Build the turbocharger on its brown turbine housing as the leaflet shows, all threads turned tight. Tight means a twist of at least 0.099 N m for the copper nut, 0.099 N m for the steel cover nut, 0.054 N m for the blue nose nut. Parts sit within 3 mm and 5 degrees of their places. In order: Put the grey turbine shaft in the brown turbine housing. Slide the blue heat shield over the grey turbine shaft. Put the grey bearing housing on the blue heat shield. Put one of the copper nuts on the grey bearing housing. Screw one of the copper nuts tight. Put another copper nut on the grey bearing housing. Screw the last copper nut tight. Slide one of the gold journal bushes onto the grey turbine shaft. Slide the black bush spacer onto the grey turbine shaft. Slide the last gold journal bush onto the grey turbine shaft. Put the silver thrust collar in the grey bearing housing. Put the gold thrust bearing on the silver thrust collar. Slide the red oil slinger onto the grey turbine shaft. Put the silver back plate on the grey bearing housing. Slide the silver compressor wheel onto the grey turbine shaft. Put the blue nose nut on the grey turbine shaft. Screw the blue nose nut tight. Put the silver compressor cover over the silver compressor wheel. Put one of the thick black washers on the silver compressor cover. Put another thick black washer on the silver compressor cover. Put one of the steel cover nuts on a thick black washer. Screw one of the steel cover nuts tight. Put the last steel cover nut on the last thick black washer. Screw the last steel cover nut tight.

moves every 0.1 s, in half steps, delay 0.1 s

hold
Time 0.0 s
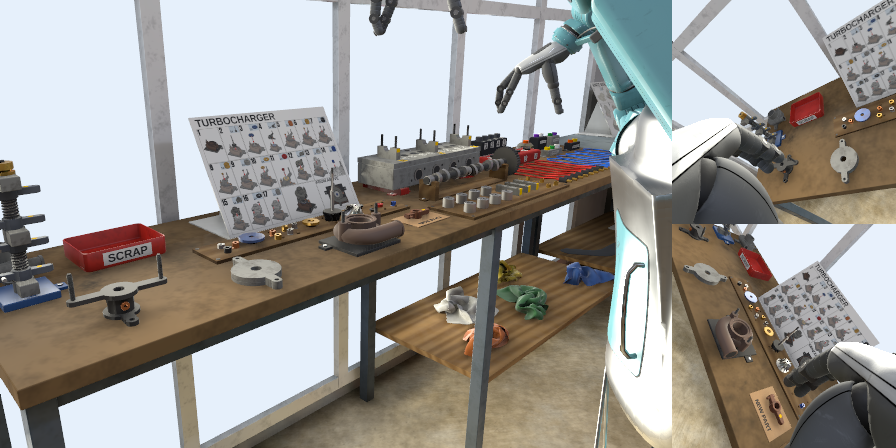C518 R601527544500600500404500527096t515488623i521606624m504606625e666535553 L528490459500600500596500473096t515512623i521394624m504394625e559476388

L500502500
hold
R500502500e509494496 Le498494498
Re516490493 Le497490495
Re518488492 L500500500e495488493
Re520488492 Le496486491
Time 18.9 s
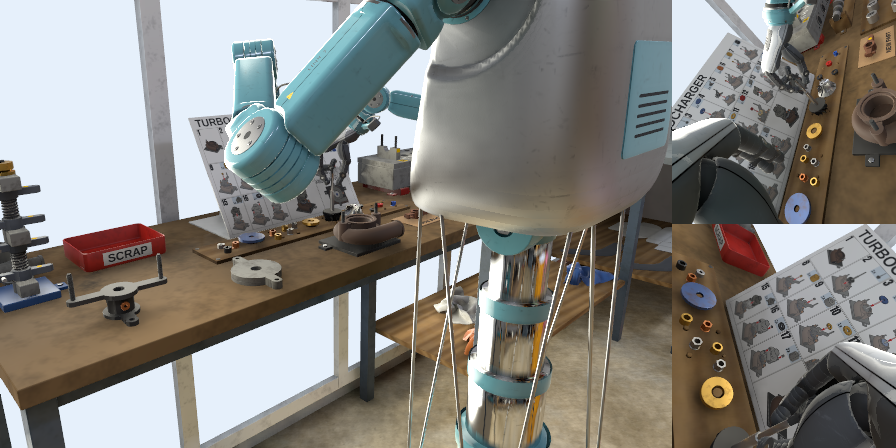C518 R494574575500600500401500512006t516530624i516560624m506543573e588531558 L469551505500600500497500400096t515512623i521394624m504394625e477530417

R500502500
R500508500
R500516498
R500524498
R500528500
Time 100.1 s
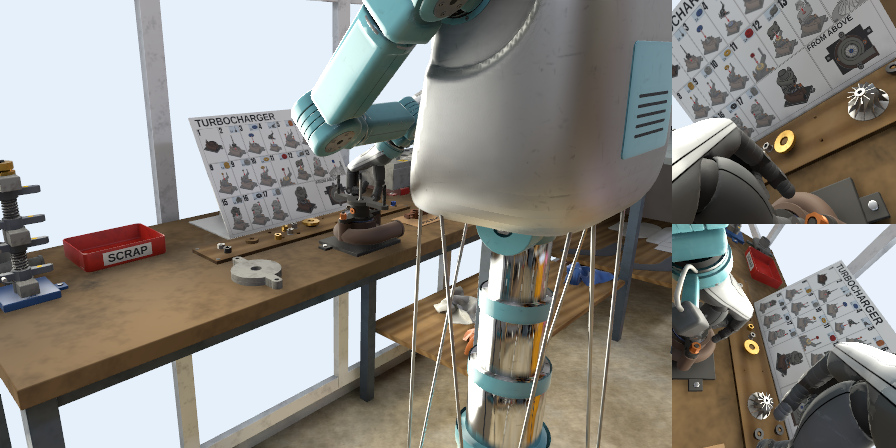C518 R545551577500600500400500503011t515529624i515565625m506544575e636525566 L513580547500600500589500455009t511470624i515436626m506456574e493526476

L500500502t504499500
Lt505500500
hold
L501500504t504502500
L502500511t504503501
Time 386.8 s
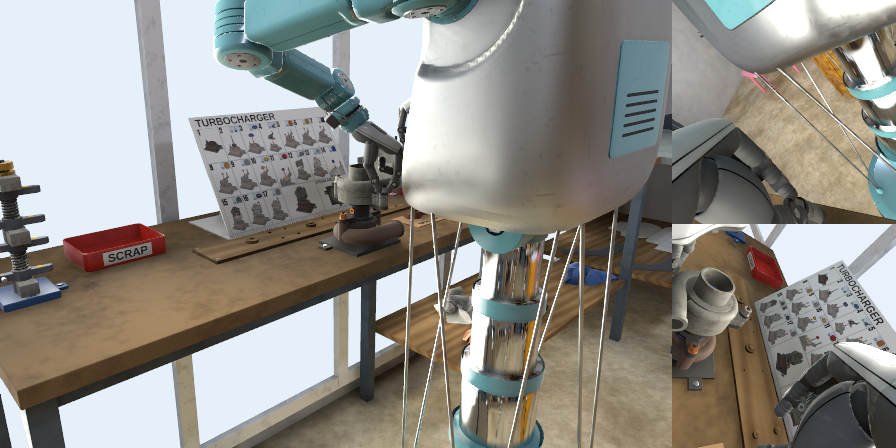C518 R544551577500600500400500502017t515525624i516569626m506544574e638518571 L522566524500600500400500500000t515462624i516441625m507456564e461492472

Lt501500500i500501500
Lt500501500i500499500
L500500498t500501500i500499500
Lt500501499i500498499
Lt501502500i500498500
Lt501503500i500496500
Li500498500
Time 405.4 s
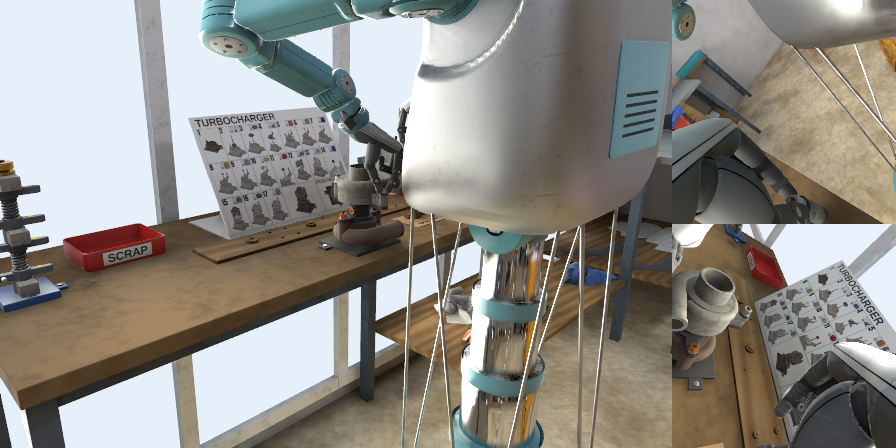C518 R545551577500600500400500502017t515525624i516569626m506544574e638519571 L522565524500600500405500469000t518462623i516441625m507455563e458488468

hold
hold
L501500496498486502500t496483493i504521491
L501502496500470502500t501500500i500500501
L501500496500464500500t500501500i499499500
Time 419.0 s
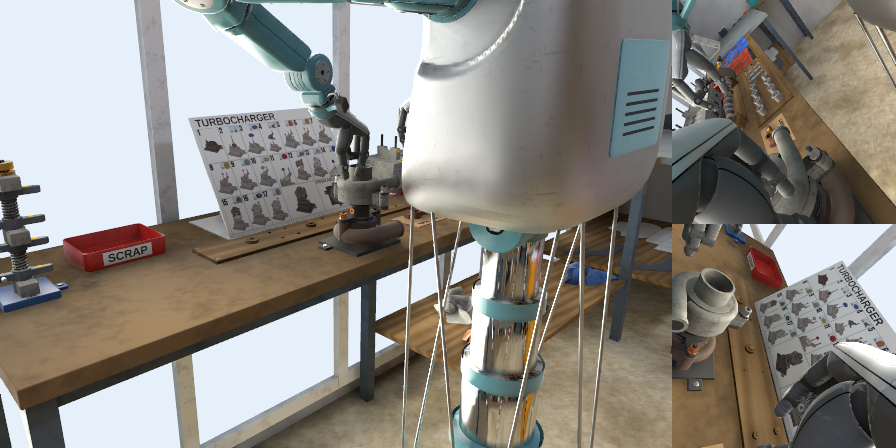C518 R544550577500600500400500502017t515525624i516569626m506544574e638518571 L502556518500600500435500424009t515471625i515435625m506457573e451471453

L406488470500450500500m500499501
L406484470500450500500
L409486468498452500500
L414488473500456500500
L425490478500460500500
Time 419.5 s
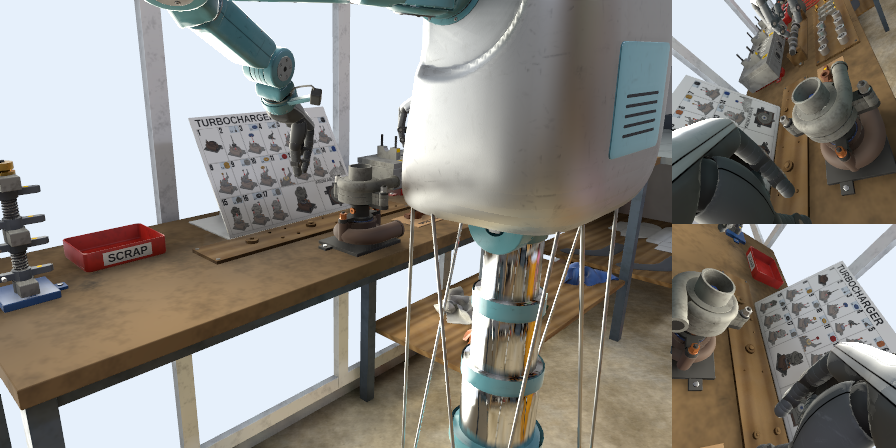C518 R545551577500600500400500502017t515525624i516569626m506544574e638519571 L478552509500600500476500403010t515471625i515435625m506456574e448472427

L447494482500470500500
L466494489500482502500
L485498495
L496500499
hold
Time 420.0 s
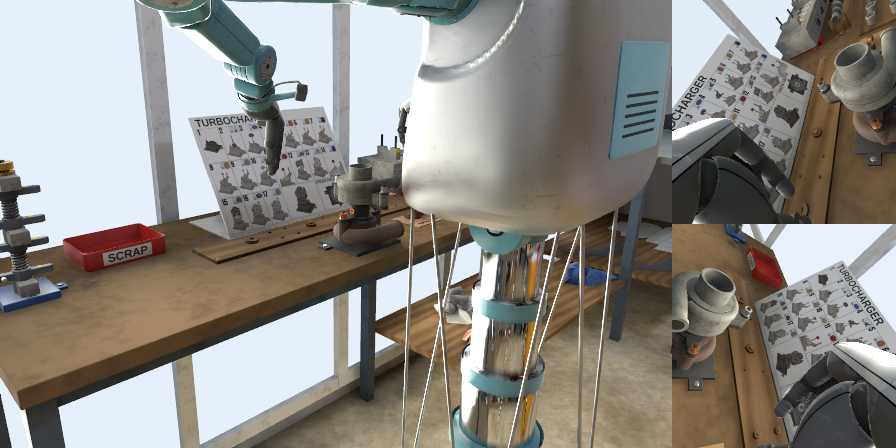C518 R545551577500600500400500502017t515525624i516569626m506544574e638519571 L467551506500600500495500400010t515471625i515435625m506456574e449474417

hold
hold
hold
hold
hold
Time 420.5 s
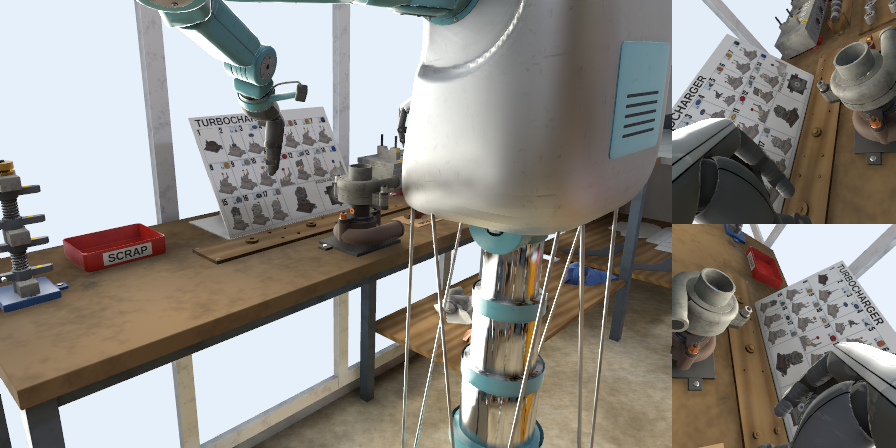C518 R545551577500600500400500502017t515525624i516569626m506544574e638519571 L467551506500600500494500400010t515471625i515435625m506456574e449474417

hold
hold
hold
hold
hold
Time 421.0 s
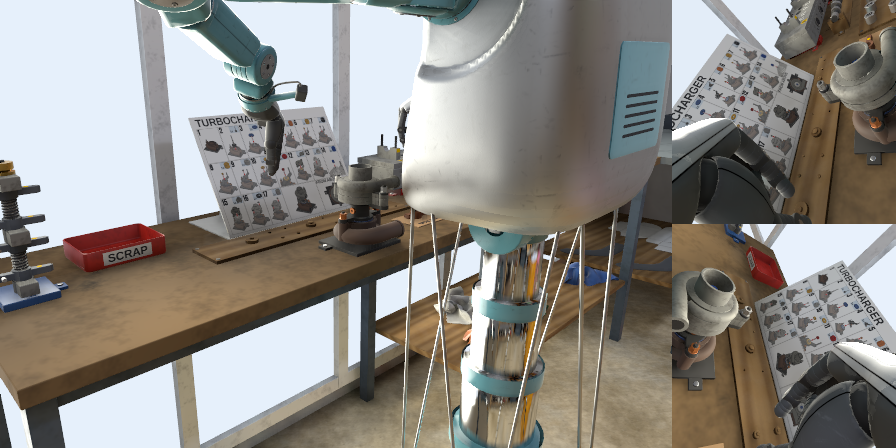C518 R545551577500600500400500502017t515525624i516569626m506544574e638519571 L467551506500600500494500400010t515471625i515435625m506456574e449474417

done
